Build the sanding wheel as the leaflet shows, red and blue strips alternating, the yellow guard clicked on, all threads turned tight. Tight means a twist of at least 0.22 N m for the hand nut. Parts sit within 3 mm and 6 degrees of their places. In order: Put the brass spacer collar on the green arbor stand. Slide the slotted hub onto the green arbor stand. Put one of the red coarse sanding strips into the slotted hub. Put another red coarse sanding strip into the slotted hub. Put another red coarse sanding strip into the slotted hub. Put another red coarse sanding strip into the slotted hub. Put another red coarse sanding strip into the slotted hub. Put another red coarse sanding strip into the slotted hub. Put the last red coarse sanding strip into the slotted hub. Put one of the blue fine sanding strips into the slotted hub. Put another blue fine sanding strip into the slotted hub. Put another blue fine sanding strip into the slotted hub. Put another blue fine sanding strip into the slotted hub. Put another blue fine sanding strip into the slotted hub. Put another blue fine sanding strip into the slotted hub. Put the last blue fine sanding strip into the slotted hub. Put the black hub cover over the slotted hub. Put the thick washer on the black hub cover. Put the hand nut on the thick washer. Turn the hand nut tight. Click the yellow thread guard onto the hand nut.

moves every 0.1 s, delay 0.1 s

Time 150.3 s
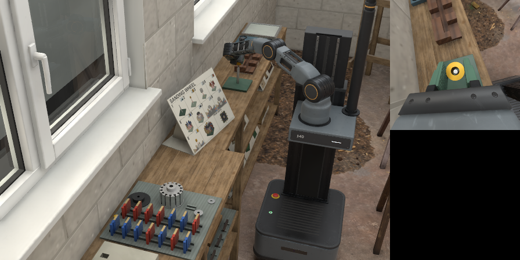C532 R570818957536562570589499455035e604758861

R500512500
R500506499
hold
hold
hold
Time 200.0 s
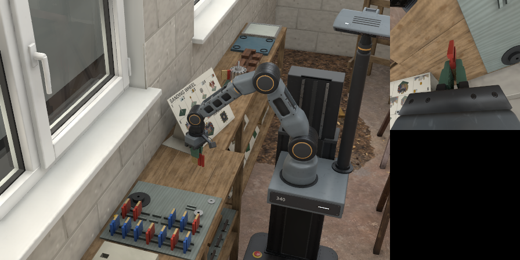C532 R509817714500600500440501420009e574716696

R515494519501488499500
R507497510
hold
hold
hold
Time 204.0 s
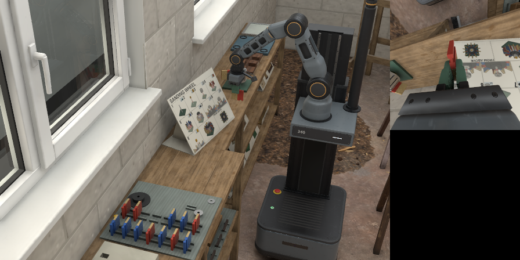C532 R559814853501600501461501408009e621714827

R501499549501478500500
R501499558501473499500
R501499563501470499500
R501499565501469499500
R501499566501469500500
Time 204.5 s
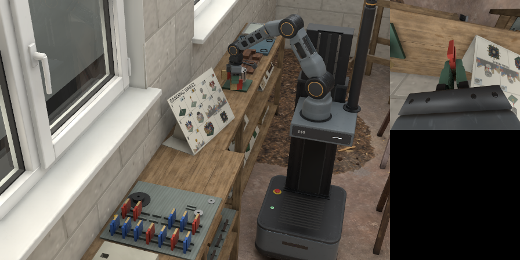C532 R559814882501600501507501400009e618719838

R501500566501469500500
R501501566501469500500
R501502565501470499500
R501503564501470499500
R500506559500472500500
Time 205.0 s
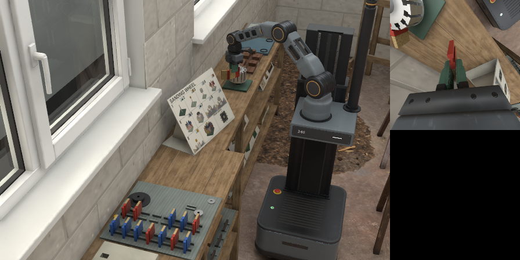C532 R559814917501600501560500420009e613732856

R500507550500476501500
R500507537501482501500
R500505525501488500500
R499503512500494500500
R500501504500498500500
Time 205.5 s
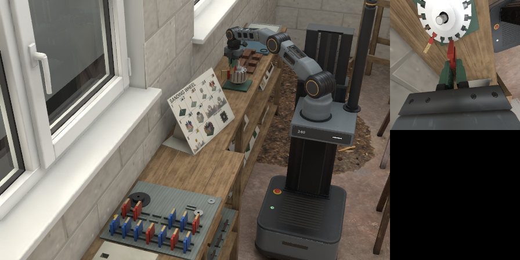C532 R559817938500600501584500445009e611753871

hold
hold
R499507499
R499515499
R500525500
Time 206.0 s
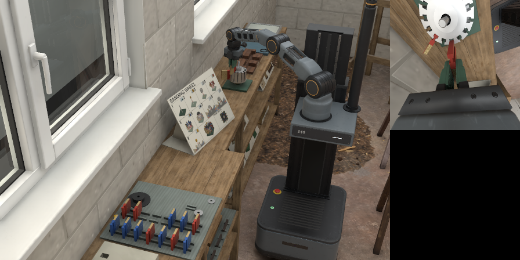C532 R559819938500600501584500446009e610755871

R500530500
R500531500
R500527500500500500510
R500517500500500500505
R500508500
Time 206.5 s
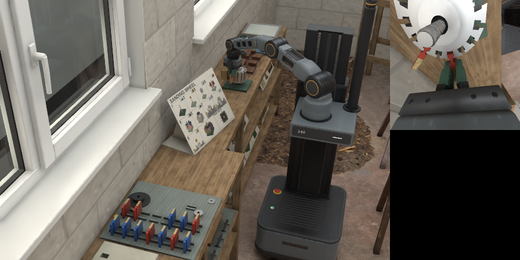C532 R559834938500600501584500446009e609761873

hold
hold
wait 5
R501500500
R501500501
hold
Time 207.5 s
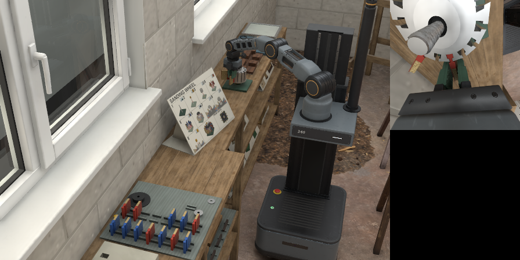C532 R559835938500600501584500446014e609762873

hold
hold
R500490499500500500512
R500480496500502500500
R499475488500507500500
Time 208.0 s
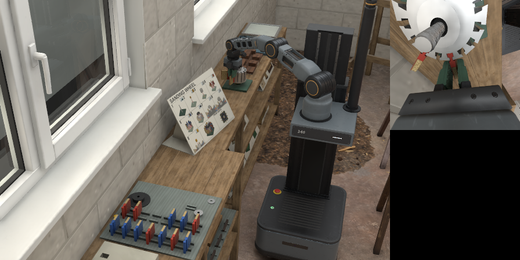C532 R559832939500600501584501446014e609761873

R499477478500513500500
R498481463500521500500
R498485449499528500500
R498489440499533500500
R498492438499535500500
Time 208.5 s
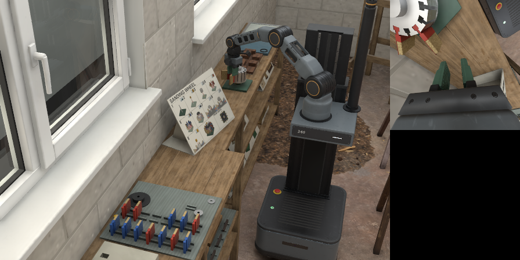C532 R559822920500600501559501419026e611742863

R497495436500537500500
R497496436500537500500
R497497436499536500500
R498497437499535501500
R498498443499533501500
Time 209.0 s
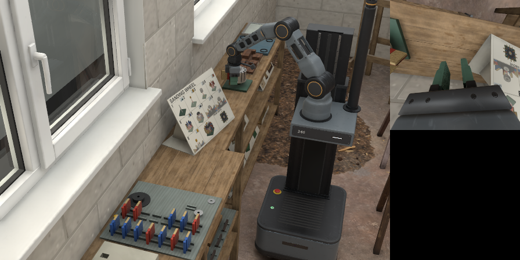C532 R558819886501600501496501400026e614724845

R498499451499528500500
R498499465499520500500
R498499477499513500500
R499500489499507500500
R499500496
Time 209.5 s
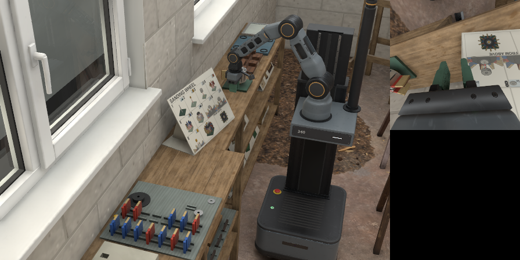C532 R557819866501600501457501410026e617718834

hold
hold
hold
B503500500
B510500500
B517500500
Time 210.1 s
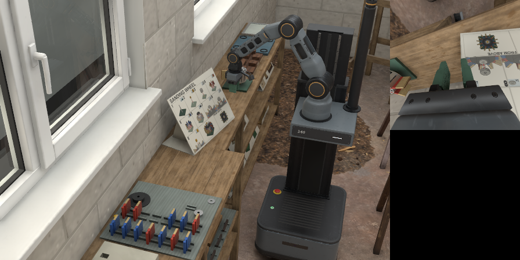C532 R557819865501600500457501410026e616718833

R500500499 B524500500
B531500500
B538500500
B543500500
B549500500
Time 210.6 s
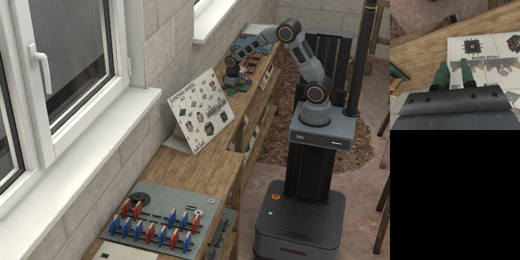C532 R552819852501600500457501410026e612718820

B555500500
B559500500
B563500499
B566500499
B570500500
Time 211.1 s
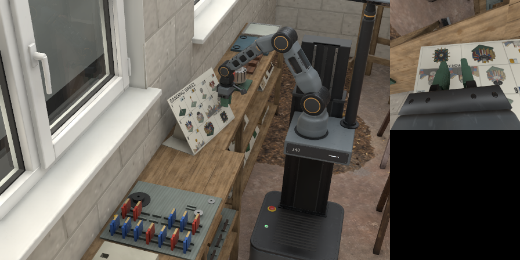C532 R543819824501600501457501410026e603718792

B571500500
B572500500
B574500499
B574500500
B573500500
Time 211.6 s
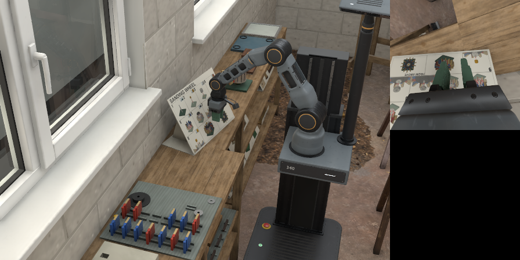C532 R531819787501600501456501410026e590718755

B571500500
B570500499
B567500499
B562500500
B558500500
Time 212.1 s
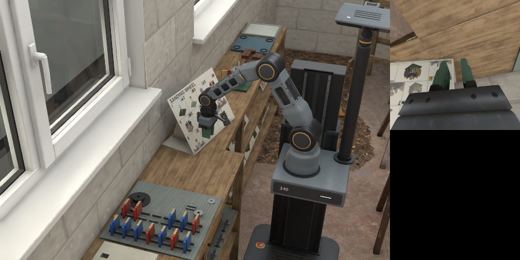C532 R519819751501600501456501410026e578718720

B554500500
B548500500
B542500500
B536500500
B530500500
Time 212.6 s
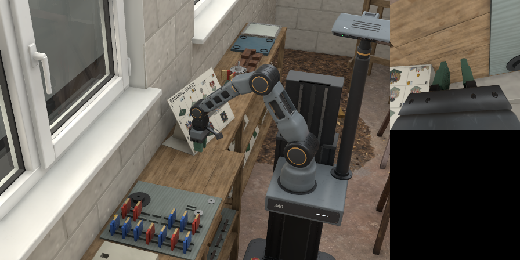C532 R510819725501600501456501410026e569718693

B523500500
B516500500
B509500500
hold
hold
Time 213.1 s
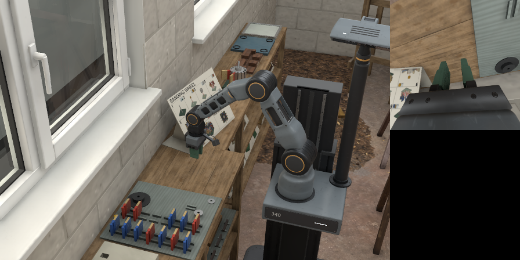C532 R506819715501600501456501410026e566718683

hold
hold
R493502494500505500500
R485504486500510500500
R475507477500517500500
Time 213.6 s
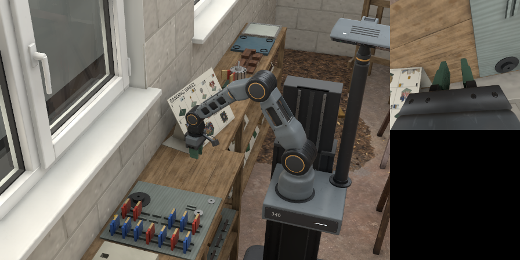C532 R505819714501600501454501411026e565718682

R468510470500522500500
R461512464500527501500
R457513460499530501500
R455514459499532501500
R455514459500531501500
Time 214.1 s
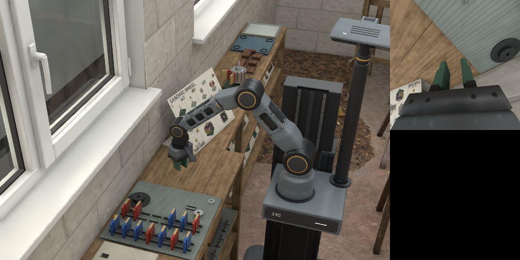C532 R488824697501600501421501439026e553725677

R454514458500532501500
R455514457499532501500
R456514459499531501500
R456514460499530501500
R460514463500528500500
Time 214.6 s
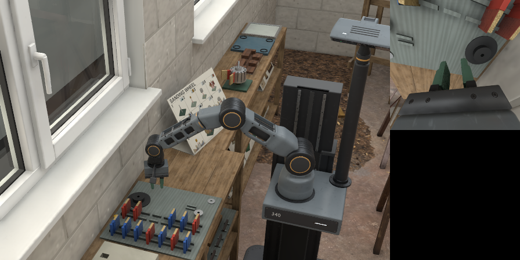C532 R464832675501600501400501493026e538742668

R466513468500524500500
R476510477500517501500
R484507485499511501500
R492504493499506501500
hold
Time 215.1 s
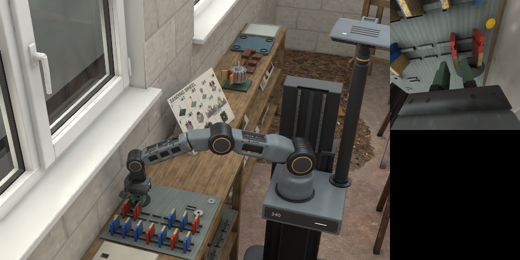C532 R448838660501600501405501531026e528763661

hold
hold
R500506500
R500513500500500500474
R500515500
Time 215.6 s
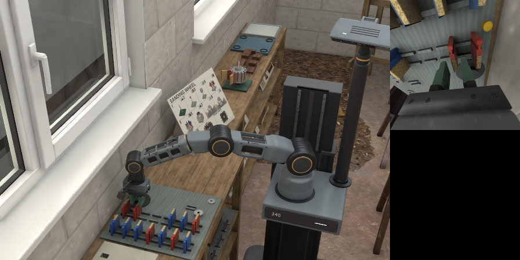C532 R447839660500600500405500533026e528765661

R500512499
R501508499
hold
hold
hold
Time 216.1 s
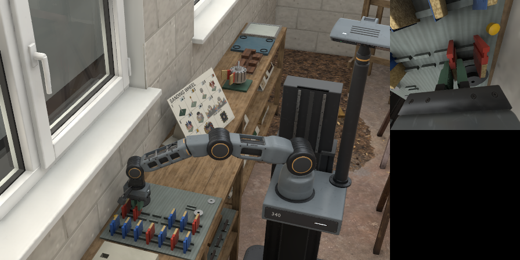C532 R447845659501600500405500533010e527768661

hold
hold
R501491501500499500500
R503484503500497500500
R509481509500490500500
R517483517500482500500
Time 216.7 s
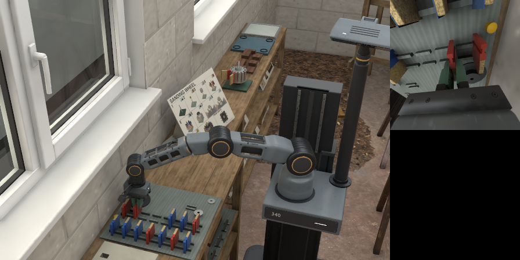C532 R448841660500600500405500531010e528765661

R527484527501472500500
R536486535501462500500
R542488539500456499500
R545490543501452499500
R547491545501450499500
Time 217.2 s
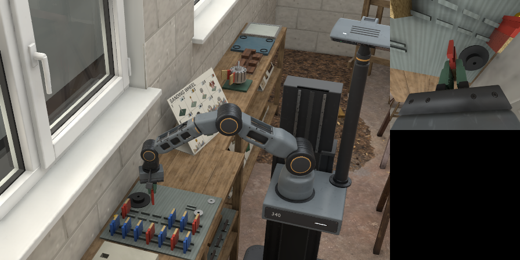C532 R463833675500600500403500474010e537743668

R548492545501450499500
R547492545501450499500
R546493544501451499500
R547493545501450499500
R547493545501450499500
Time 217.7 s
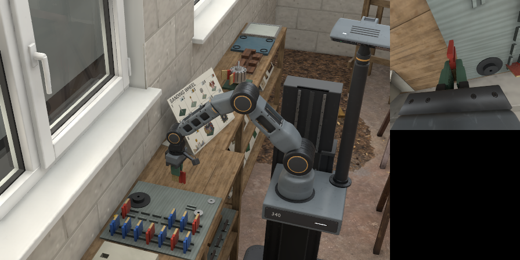C532 R488829699499600500463500407010e552727679

R545493544501452499500
R544494543501453499500
R539495538501458499500
R532495531501466499500
R522497523501475499500
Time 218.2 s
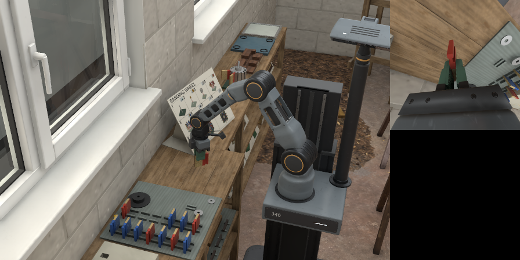C532 R512826721499600500547500412010e566719687

R514498515500484499500
R507499508500492499500
hold
hold
hold
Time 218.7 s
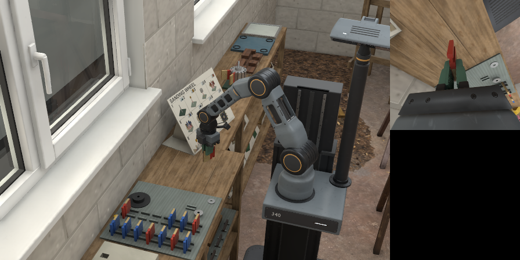C532 R519825728500600500569500427010e569718689

hold
hold
B497500500
B491500500
B484500500
B478500500
